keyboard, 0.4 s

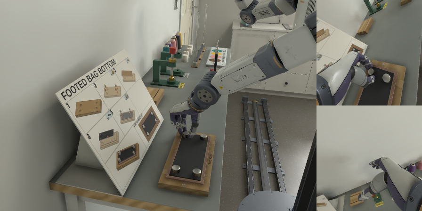R 119 56 1393, -53 57 -62, -71 11 70, 96, tips 15 -12 123, 21 106 124, 4 106 125, -13 107 122, -28 104 102. L 99 472 789, 0 100 0, 53 0 -85, 24, tips 14 -27 124, 24 -66 125, 7 -66 125, -10 -42 63, -22 -39 57. Base. Camera 515, 1 43 90, 100 -2 0

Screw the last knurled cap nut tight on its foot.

L> d2 f1 w2 q9 index 0 -1 1 ring 0 0 2 little 0 0 2
